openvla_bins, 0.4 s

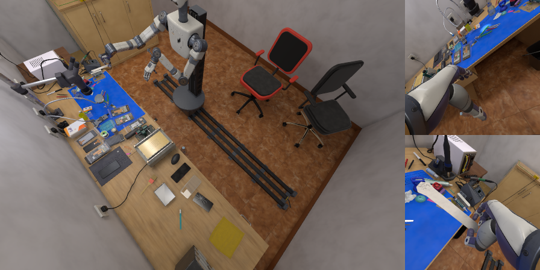R -897 -653 1461, -17 55 82, -86 -49 15, 13, tips 17 27 107, 18 66 109, 7 44 68, -10 41 60, -21 40 54. L -480 -553 1438, -7 41 91, 72 -61 33, 96, tips 15 12 123, 21 -106 124, 4 -106 125, -13 -107 122, -28 -104 102. Base. Camera 1275, 7 -41 -91

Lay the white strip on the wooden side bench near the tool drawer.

128 128 128 128 128 128 0 128 128 128 128 128 128 128 128 128 128 128 128 128 128 128 128 128 128 128 128 128 255 128 128 128 128 128 128 128 128 128 128 128 128 128 128 128 128 165 130
